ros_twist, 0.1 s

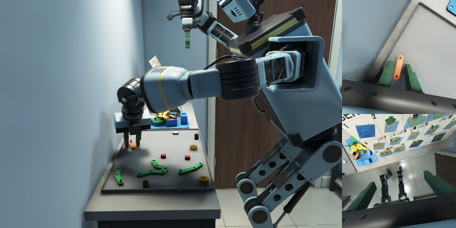R 398 -169 1145, 0 0 -100, 0 -100 0, 110. L 592 318 840, 14 -38 -91, -94 -35 0, 27. Base. Camera 406 1185 1181, 6 -96 -27, -100 -5 -3

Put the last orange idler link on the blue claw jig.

right_twist: {linear: {x: 0.000, y: 0.000, z: 0.000}, angular: {x: 0.00, y: 0.00, z: 0.00}}
right_gripper: {position: 0.110}
left_twist: {linear: {x: 0.000, y: 0.000, z: 0.000}, angular: {x: 0.00, y: 0.00, z: 0.00}}
left_gripper: {position: 0.001}
cmd_vel: {linear: {x: 0.000, y: 0.000}, angular: {z: 0.00}}
